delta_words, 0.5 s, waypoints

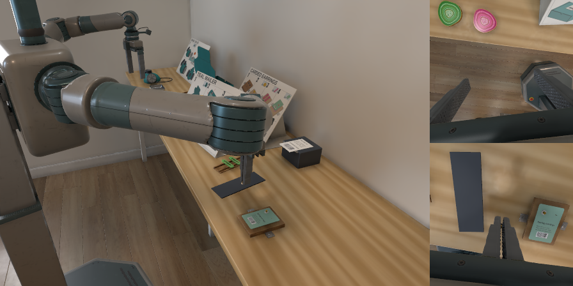R 98 578 842, -1 100 0, 43 0 -90, 5. L -400 409 1548, 0 100 0, 61 0 -79, 128. Base. Camera 665, 0 46 89, 100 0 0

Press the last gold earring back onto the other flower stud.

R right 79 down 17 near 97 cw 22 close 5 L right 0 tipaway 0 B500500500
